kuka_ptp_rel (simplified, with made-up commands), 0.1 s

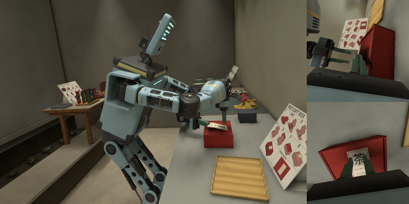R joints 99 8 -72 77 70 -101 63, 540 -9 129, 0 0 -100, 3 -100 0, 30. L joints 83 32 -110 123 -43 -67 -166, 444 -6 102, 83 -55 -9, -10 1 -99, 0. Torso joints 421. Base. Camera 535 -1250 546, -31 93 -22, 95 29 -11

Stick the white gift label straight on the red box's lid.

R: PTP_REL {A1 -0.83, A2 -0.04, A3 -0.40, A4 -0.28, A5 -0.67, A6 0.82, A7 -0.19}
L: PTP_REL {A1 0.02, A2 0.00, A3 0.12, A4 -0.01, A5 0.27, A6 -0.02, A7 0.01}
L: GRIP(4.2)
